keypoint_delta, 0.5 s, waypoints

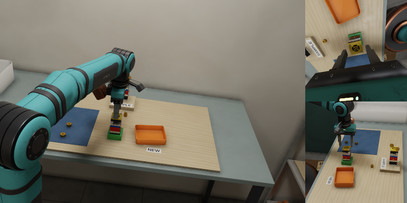R -52 689 990, 0 100 0, -4 0 -100, 56. Camera 1652, 7 53 84, 99 -13 0

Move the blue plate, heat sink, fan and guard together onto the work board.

R498556500500501501502501501
